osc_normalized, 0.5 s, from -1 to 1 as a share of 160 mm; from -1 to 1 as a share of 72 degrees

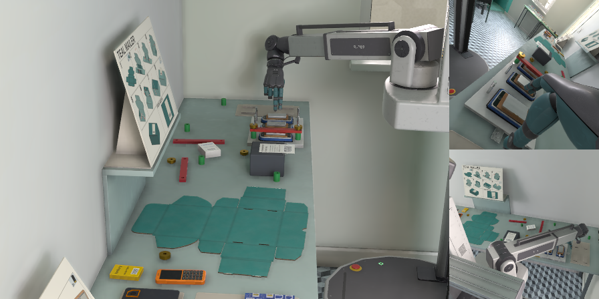R 529 -271 81, -1 0 -100, -10 99 0, 93, tips 15 -11 122, 24 104 119, 6 106 122, -9 31 78, -19 32 71. Base. Camera 229 2392 941, 17 -91 -37, -98 -19 0

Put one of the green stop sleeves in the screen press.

[0.133, 0.324, 0.185, 0.000, 0.000, -0.009, -0.56, 0.001, 0.096, 0.000, -0.004, -0.087, 0.026, -0.002, -0.097, 0.002, 0.000, 0.000, 0.000, 0.000, 0.000, 0.000, 0.000, 0.000, 0.000]
